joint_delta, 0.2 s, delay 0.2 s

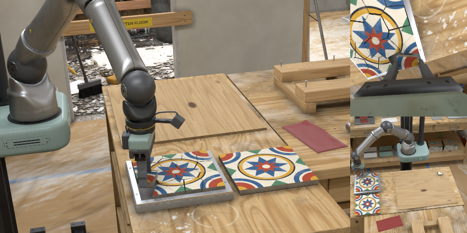R joints 49 41 -17 90 14 51 -56, 317 -502 69, 0 0 -100, -26 -97 0, 54. Torso joints 536. Base. Camera 200 -1729 723, 15 91 -38, 98 -18 -5

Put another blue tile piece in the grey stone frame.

R519513506481498504471489 B500500500
